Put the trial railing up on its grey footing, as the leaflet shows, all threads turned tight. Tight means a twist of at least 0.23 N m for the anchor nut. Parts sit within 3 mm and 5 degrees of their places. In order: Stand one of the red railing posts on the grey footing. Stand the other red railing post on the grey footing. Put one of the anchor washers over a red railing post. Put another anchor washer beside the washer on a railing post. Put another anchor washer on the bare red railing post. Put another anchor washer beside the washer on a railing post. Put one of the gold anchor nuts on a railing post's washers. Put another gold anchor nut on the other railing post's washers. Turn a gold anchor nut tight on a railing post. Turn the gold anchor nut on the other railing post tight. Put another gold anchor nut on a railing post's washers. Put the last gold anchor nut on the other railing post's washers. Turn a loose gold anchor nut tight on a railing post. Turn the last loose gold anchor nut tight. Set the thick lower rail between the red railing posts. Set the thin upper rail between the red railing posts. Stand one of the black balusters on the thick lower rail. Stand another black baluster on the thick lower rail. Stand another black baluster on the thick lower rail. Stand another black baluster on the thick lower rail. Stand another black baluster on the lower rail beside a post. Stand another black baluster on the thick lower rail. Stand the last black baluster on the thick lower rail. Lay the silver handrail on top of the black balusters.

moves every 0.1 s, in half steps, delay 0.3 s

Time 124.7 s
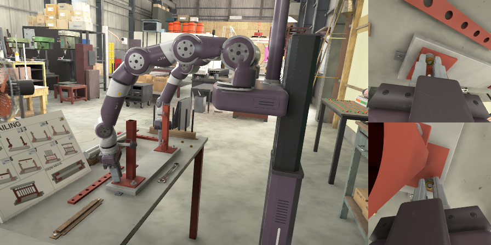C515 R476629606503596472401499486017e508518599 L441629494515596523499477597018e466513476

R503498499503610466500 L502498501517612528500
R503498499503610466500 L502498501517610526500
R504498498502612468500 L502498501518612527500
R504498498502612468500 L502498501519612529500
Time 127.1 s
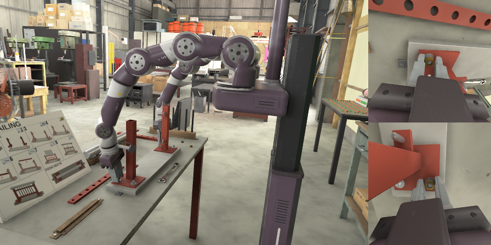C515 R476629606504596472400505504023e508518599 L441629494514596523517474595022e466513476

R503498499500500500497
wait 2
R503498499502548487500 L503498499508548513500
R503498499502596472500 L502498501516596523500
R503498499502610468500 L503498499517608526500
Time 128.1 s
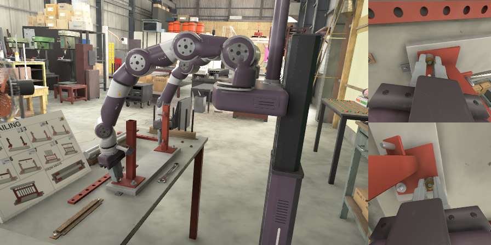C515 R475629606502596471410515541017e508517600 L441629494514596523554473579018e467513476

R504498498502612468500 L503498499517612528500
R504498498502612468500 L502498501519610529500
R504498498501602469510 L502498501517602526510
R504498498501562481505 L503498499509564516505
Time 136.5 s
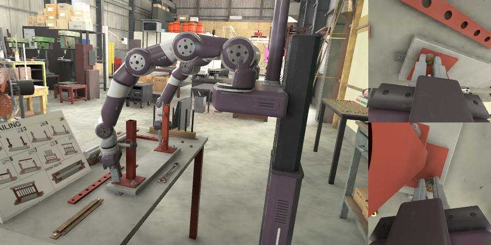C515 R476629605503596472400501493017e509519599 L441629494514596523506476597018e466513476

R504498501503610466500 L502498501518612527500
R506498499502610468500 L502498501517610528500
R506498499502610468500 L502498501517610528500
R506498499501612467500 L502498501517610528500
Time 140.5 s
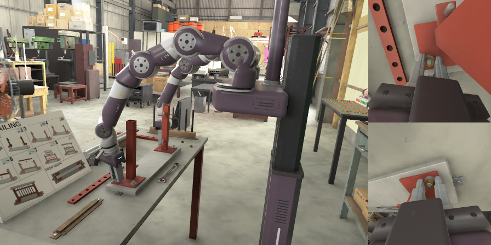C515 R476629606503596472542525587023e507517600 L441629494514596523583501445022e470515476

R504498498498390532500 L503498499483390472500
R503498499498388532500 L503498499482388473500
R501498498498388532500 L503498499483388474500
R501498498496390531500 L501498498483390474500
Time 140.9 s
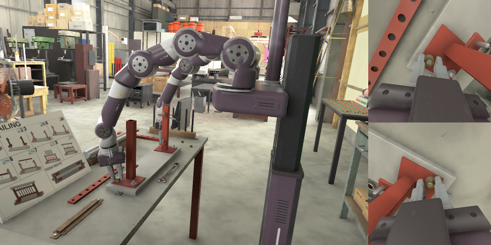C515 R476629606503596472460527588023e508518599 L441629494515596523595480524022e469515476

R501498498495388533500 L504498498483388472500
R503498499496398531492 L503498499486396474492
R502496501499438519500 L503498499491438484500
L502498501496480495500
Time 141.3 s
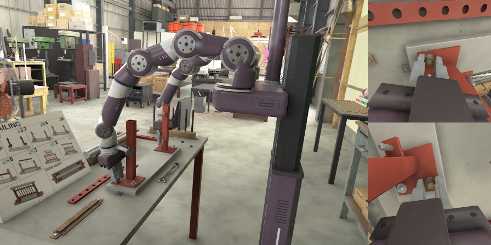C515 R476629606504596471403511524023e508519599 L441629494514596523537473589022e468514476

R503498499499498502500
hold
R503498499500500500500
hold
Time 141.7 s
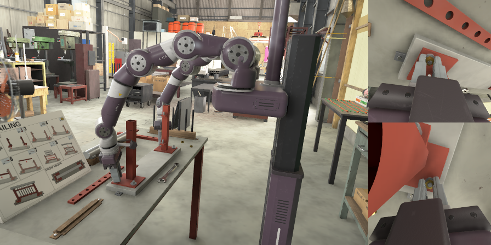C515 R476629606503596472401499485017e509519598 L441629494514596523498477597018e467514476

hold
L500498500502500501500
R503498499501508498500 L502498501503508502500
R503498499502548487500 L502498501508548513500
R503498499503590473500 L502498501514590522500
R503498499502606468497 L502498501518608527500
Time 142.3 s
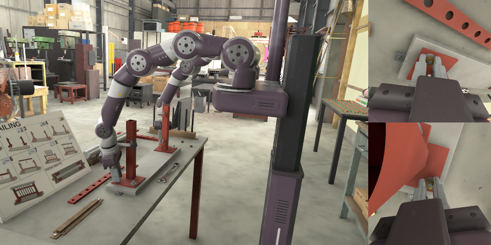C515 R476629606503596471401499485017e509519599 L441629494514596523498477597017e467514476

R504498498502610468500 L502498501520612528500
R504500498502610468500 L502498501517612528500
R504500498502612465500 L502496501517614528500
R504500498502612465500 L502496501517614528500
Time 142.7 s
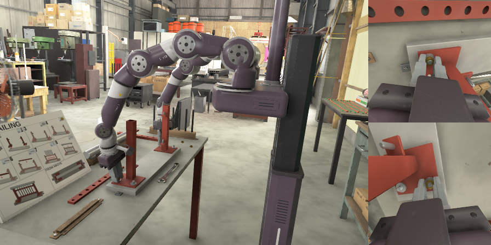C515 R475629606503596472410515541017e509518599 L441629494514596523554473580018e468514476

R505498496502610468500 L503498502518612527500
R505498496502612468500 L503498502518612527500
R505498496501602469510 L502498501517604526510
R505498496501562481505 L503498499511564517505
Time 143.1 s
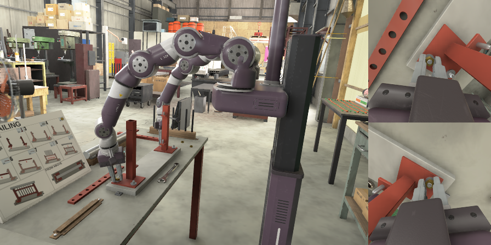C515 R475629606503596472478528593018e508518599 L440629494514596523598484507017e469515476

R501498498499514497500 L503498499504514505500
R500498500498456513500 L503498499495456489500
R501498498497410527500 L503500499486410478500
R501498498496392531500 L501500498482392473500
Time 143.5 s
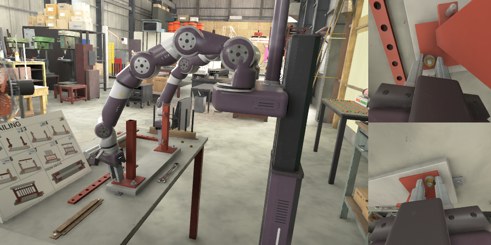C515 R476629606503596472548523584023e507517600 L441629494514596523580502440023e470516476

R502498501498388532500 L501498498485390473500
R501498498498388532500 L501496498485388473500
R501498498498390532500 L503498499482388473500
R501498498496388531500 L503498499482390473500
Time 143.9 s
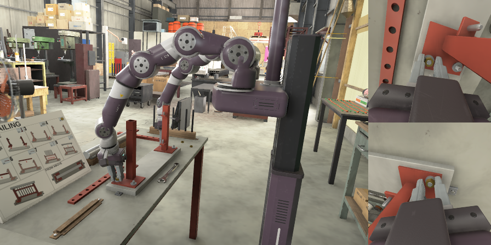C515 R476629606503596471493529596023e508518600 L441629494514596523599487492022e469515476

R503498499496388531500 L503498499485390473500
R503498499497390534500 L503498499485390473500
R503498499496396531492 L503498499483396474492
R501498498498438518500 L503498499491438484500
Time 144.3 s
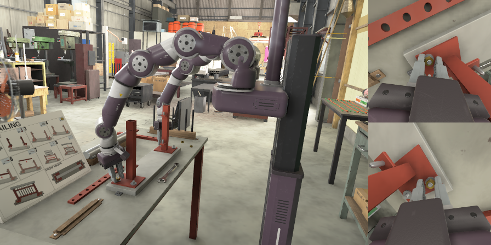C515 R476629606504596472417519553023e508519599 L441629494514596523565474571022e468514476

R503498499500480507500 L502498501497478493500
R503498499
R502498501501508498500 L502498501502508504494
R502498501502548487500 L502498501508548513500
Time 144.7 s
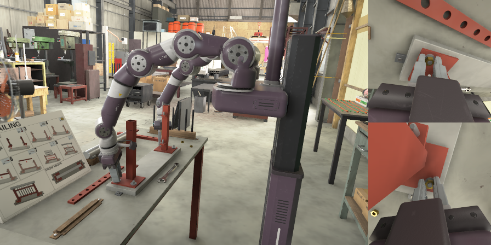C515 R476629606504596472401500486017e509519598 L440629494514596523500476597019e468514476

R502498501503590473500 L502498501514590522500
R503498499502610468497 L502498501518610527500
R503498499502610468500 L502498501518610527500
R504498501502610468500 L502498501517610528500
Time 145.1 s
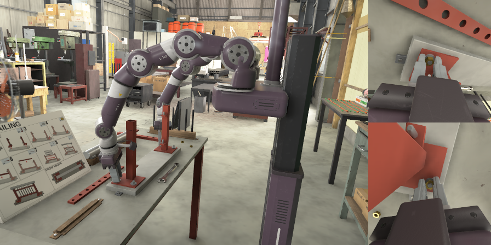C515 R476629605503596472400503500017e509519599 L440629494514596523514475596019e468514476

R506498499503610466500 L502498501517612528500
R506498499503610466500 L503496499517610528500
R507498497502610468500 L503498499517610528500
R507498497502612468500 L502498501517612528500
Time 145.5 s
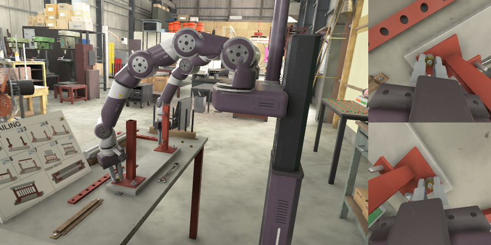C515 R475629606502596472438523575018e508518599 L440629494514596524585476547019e469515476

R505498496501602469510 L502498501517602526510
R505498496499562480505 L502498501509562516504
R501498498499514494500 L503498499502514504500
R501498498498454513500 L501498498493454488500
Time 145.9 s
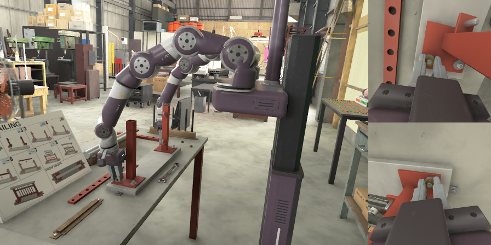C515 R475629606502596473523526594017e507517600 L441629494514596523593495463018e470516476

R501498498497408527500 L501498498486408478500
R503498499496392531500 L503498499483392474500
R503498499498390532500 L503498499483390474500
R501498498497390534500 L501498498483390474500
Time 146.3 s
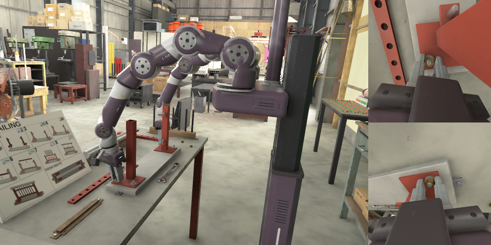C515 R476629606503596472535526590022e507517600 L441629494515596523588498452022e470516476

R501498498495388533500 L501500498485390473500
R501498498498388532500 L503498499483388472500
R501498498498388532500 L503498499483388472500
R501498498498390532500 L503500499485390473500
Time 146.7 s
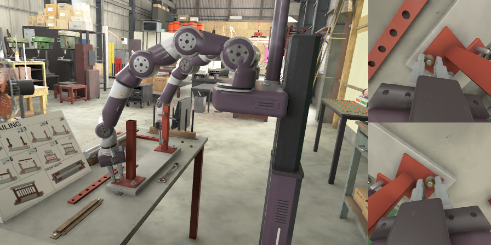C515 R476629606503596472460527588023e508518599 L441629494514596523595481524022e469515476

R504498498496398531492 L503498499485396476492
R500496500497436519500 L503498499489436483500
R502498501500478507500 L502496501497478493500
hold
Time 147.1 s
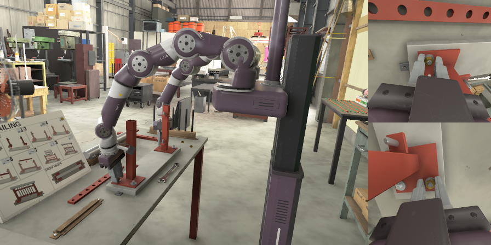C515 R476629606504596472403511524022e509519599 L440629494514596523538473588022e468515476

R503498499501508498500 L502496501502508504494
R503498499502548487495 L502496501508548513500
R503498499503592473500 L502496501514592522500
R503498499502608468500 L502498501518610527500
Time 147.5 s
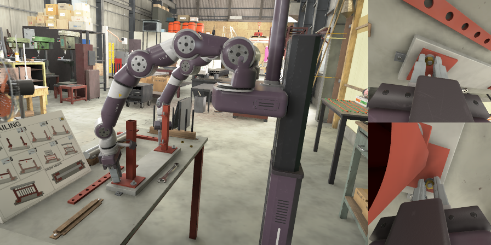C515 R476629605503596472401499485019e509519598 L441629494515596523497477597019e468515476

R503498499502610468500 L502498501518612527500e501502498
R506498499503612466500 L502496501517612528500
R506500499501610467500 L502496501517612528500
R504500498501610467500 L503498502517612528500
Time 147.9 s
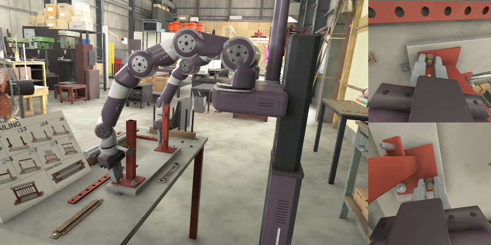C515 R475629606502596472410514541019e509518599 L441629494514596523554473580019e469515476

R502500497502612468500 L503498502518612527500
R502500497502610468500 L504498501518612527500
R502500497503602471510 L503500499517604526510
R502500497501564481505 L503500499511564517504
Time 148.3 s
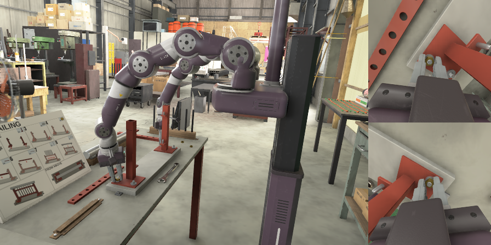C515 R476629606503596472467527590017e508518599 L440629494514596523597482517019e469515476

R502500497499522494500
hold
hold
hold
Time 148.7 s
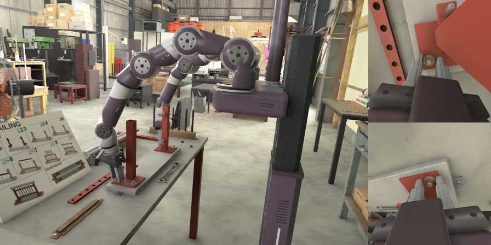C515 R476629606504596472548523584022e507518600 L441629494514596523580503439029e470516476

L501498498500500500500
hold
hold
R501498498498452513500 L502498501494460491500
R501498498498406528500 L502498501487418479500
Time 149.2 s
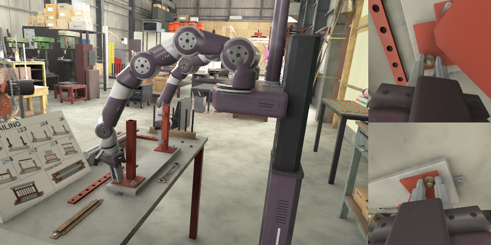C515 R476629606503596472550523584022e507518600 L441629494514596523579503439023e470516476

R502500497496392531500 L501500498487406477500
R501500498496390531500 L502500497487406477500
R501498498496390531500 L501500498485406476500
R499498497496392531500 L500498500486412478500
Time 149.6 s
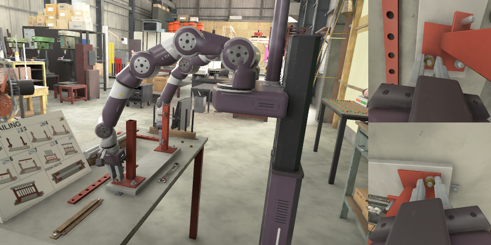C515 R476629606503596472515527595022e507518600 L441629494514596523594494466023e470516476

R499498497497392534500 L503498499492446487500
R501498498497392534500 L503498499498484496500
R503498499496390531500
R503498499497400529478 L503498499500500500477
